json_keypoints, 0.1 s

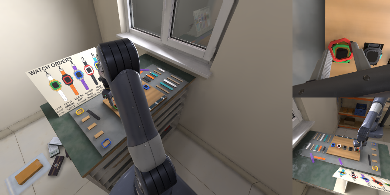R 529 -127 928, -1 1 -100, 41 -91 -2, 39. Base. Head -43 46. Camera 0 98 1530, 50 -48 -72, -69 -73 0
{"arm": {"points": [530.1, -128.6, 1048.2, 516.8, -100.0, 928.7, 541.3, -154.0, 927.7]}, "base": [0.0, 0.0, 0.000], "head": [-0.759, 0.808]}

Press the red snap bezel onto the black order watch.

{"arm": {"points": [519.1, -174.4, 1047.6, 513.6, -148.9, 927.9, 521.6, -197.5, 927.4]}}
